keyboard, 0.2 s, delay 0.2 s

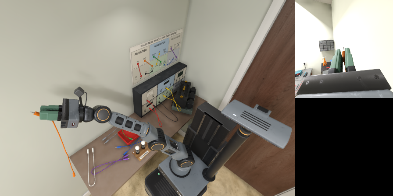R -344 368 320, -84 -42 -34, -31 -14 94, 11. Base. Camera 1039, 1 68 73, 100 -1 0

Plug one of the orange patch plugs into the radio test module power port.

> x11
